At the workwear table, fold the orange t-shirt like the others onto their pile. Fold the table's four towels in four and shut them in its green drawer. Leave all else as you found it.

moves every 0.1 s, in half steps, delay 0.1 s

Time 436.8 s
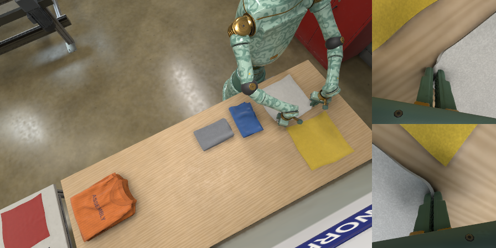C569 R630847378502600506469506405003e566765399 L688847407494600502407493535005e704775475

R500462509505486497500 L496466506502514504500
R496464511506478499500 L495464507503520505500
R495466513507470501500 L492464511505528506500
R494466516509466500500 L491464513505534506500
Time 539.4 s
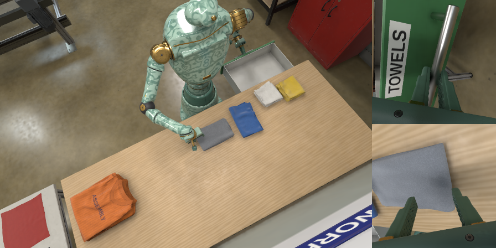C569 R495827348531594515416534459055e420780383 L593875540538550422479587545014e583784550

L499502503501500502510
L499502503501500502506
hold
L500500500
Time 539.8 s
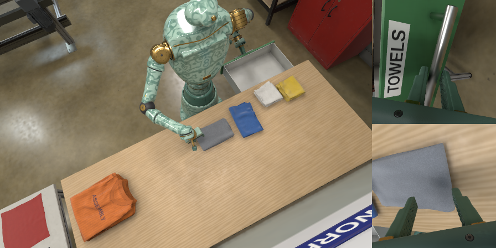C569 R495827348531594515416534459055e420780383 L593875540537550422478587545020e583784550

L500498500502500499520
hold
L500500500
hold
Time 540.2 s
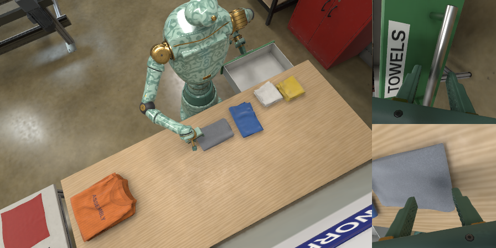C569 R495827348531594515416534459055e420780383 L593875540537551422478586546040e583783551

L495494509
L488482526
L482474540
L479472544
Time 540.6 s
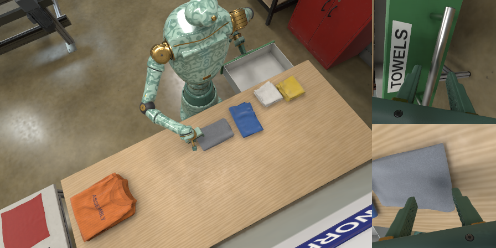C569 R495827348531594515416534459055e420780383 L591872545537551422478586546040e582782553

L484460532498500501505
L494442512
L503428496499498498505
L503424492499500498500
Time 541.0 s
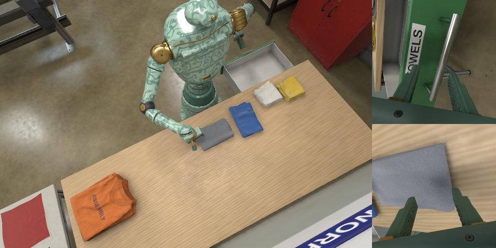C569 R495827348531594515416534459055e420780383 L589860549538551422478586545050e587772556

L503424492500500500505
L505424491e555452489
L507440477498502501500e554466478
L511468448498504501500e550480471
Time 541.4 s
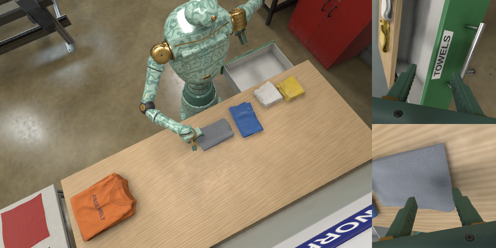C569 R495827348531594515416534459055e420780383 L590845546537551423478586546055e599761554

L513488430501504502500
L514496422502504504500
L514496422502504504500
L513496425502504504500
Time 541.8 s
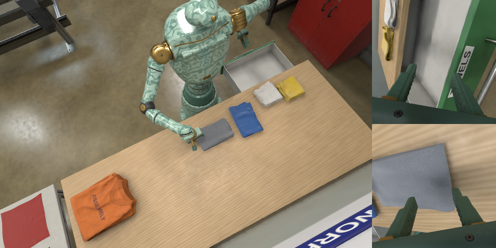C569 R495827348531594515416534459055e420780382 L593844530535553423477585548055e610757546

L514494427502504504500
L514494424502504504500
L514496424502504504500
L513496425502504504500
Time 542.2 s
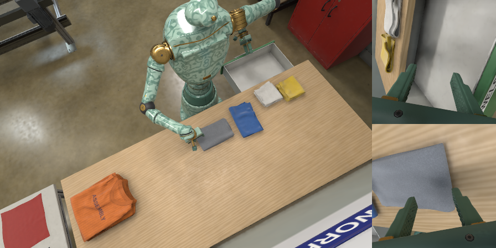C569 R495827348531594515416534459055e420780382 L596843513531555423476583550055e617753539

L514494427502504504500
L513494425502504504500
L510496442
L505498473501502502500
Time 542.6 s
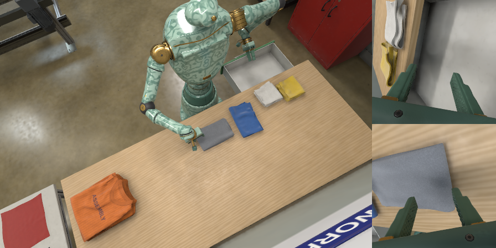C569 R495827348531594515416534459055e420780382 L598842498528557423475582552055e621749534

hold
hold
hold
R501508502 L502492468504498503500
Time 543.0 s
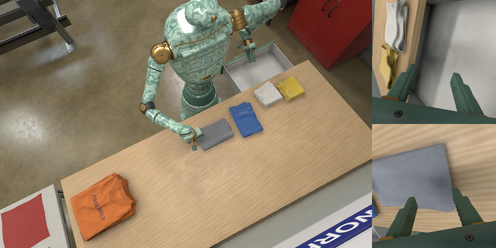C569 R495827348531594515416534459055e420780382 L599842497527557423475582552055e622749533

R504516503499500503500 L503486437507498505500
R503520501 L503482423508500507500
R503518501499500503500 L502482426509500509500
R504518503 L502482426509500509500
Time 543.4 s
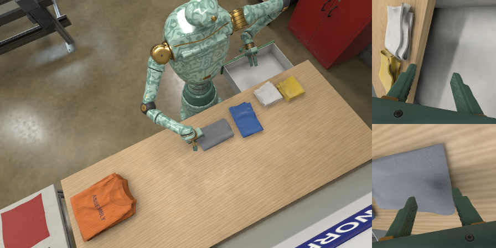C569 R495831348529595514415533458055e421782383 L599839482525563427470577556055e625744528

R504518503498500501500 L502482426508500507500
R504518503499500503500 L502482426510498506500
R504518503 L502482426510498506500
R504518503498500501500 L502482426509500509500
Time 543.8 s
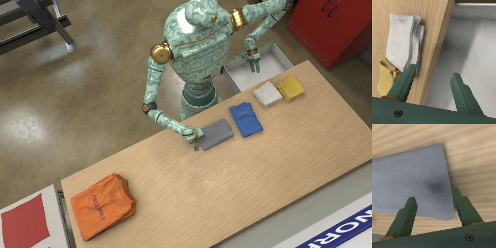C569 R496835349528595514415531458055e423783384 L600835466523570432466571561055e627740524

R504518503496500502500 L502482426509500509500
R504518503 L502482426508500507500
R503518501499500503500 L503482428508498507500
R501516502e510512506 L499484429511488508500
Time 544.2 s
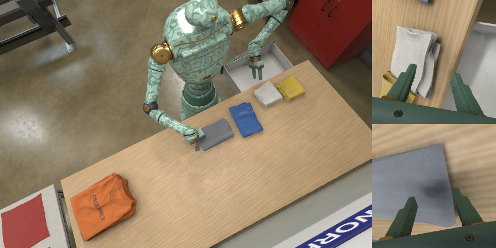C569 R497839349526596513414529458055e424785385 L600831449519575437461565565055e627742524

R500514500 L495488434513480509500
R500512500 L492490437516476510500
R500512500 L490492438518474509500
R500512500 L489492436518474509500e470624448
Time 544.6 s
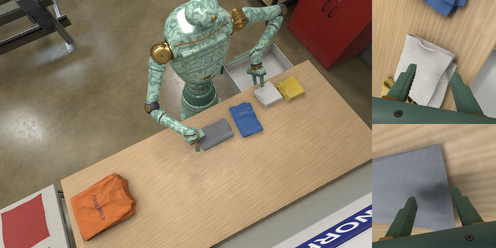C569 R497842349526596513414529458055e425787386 L599829435523583449445554564055e622765524

R498512501 L488492435517476512500e471610425
R498512501 L488490435516476510500e470594410
R500514500 L489492436518474509500
R500512500 L490490438518474509500
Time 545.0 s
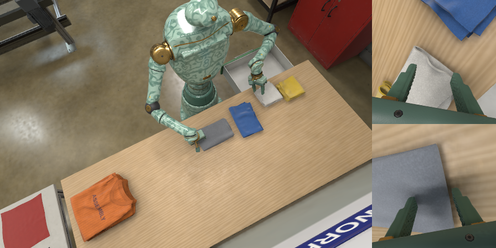C569 R497845349526596513414529458055e426788386 L597827421524590465430541558055e616786505

R500510500 L491490440515474508500
R500506500 L488492452513472509500
L485496465511468508500
L484498472511466508500
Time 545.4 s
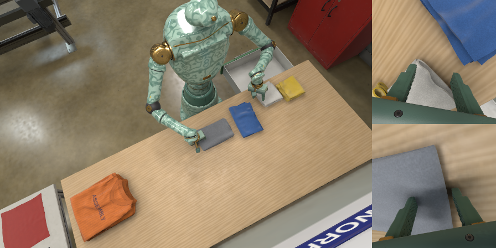C569 R497847349526596513414529458055e426789387 L594826410523595479416530545055e610792485

L485496474511466508500
L484496472511466508500
L484496472511466508500e497478439
L484496472511466508500e505468442
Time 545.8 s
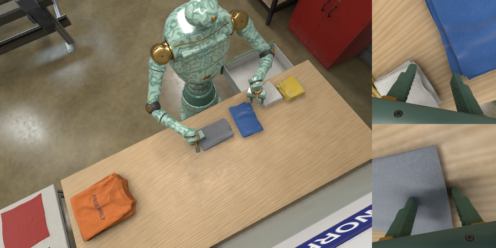C569 R497847349526596513414529458055e426789387 L590825403520598493405521525055e608790471

L484496472510466511500e504468445
L482498473510468511500e504468449
L483496475509470509500e504466454
L489496486505480506500e502476472
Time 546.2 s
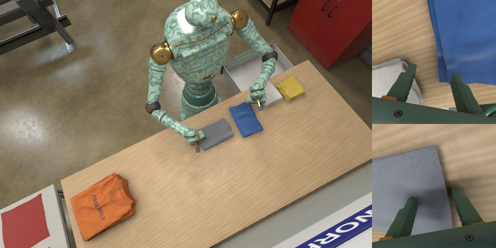C569 R497847349526596513414529458055e426789387 L587825397514599505401514502055e609783460

hold
L501498502500500500500
hold
R501500502500500500494 L500500500
